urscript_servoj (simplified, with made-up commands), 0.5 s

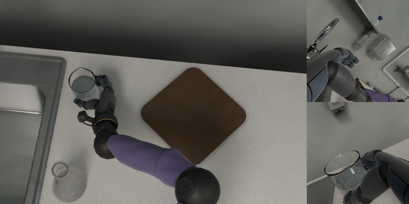R joints -49 138 36 97 -159 43 5, 725 -324 41, 75 45 -49, 51 -86 -1, 61, tips 17 3 106, 26 79 107, 7 79 107. L joints 71 13 -12 110 78 -71 83, 511 45 314, -30 -95 -1, -95 30 0, 83, tips 17 11 104, 26 -92 107, 7 -92 107. Torso joints 225. Camera 122 -275 1291, 37 -15 -92, -37 -93 0
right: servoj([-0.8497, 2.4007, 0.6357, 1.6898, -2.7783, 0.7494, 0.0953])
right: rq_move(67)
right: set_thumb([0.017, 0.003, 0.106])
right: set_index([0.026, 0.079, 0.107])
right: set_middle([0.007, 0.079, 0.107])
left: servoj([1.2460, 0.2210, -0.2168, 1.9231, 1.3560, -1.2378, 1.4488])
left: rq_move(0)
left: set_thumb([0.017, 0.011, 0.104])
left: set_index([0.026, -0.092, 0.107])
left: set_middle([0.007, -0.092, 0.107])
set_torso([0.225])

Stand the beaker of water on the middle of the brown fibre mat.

right: servoj([-0.7478, 2.3245, 0.6317, 1.7318, -2.7048, 0.6988, -0.0335])
right: rq_move(112)
right: set_thumb([0.019, 0.033, 0.103])
right: set_index([0.026, 0.057, 0.103])
right: set_middle([0.007, 0.067, 0.106])
left: servoj([1.2527, 0.2207, -0.2169, 1.9242, 1.3552, -1.2398, 1.4543])
set_torso([0.223])
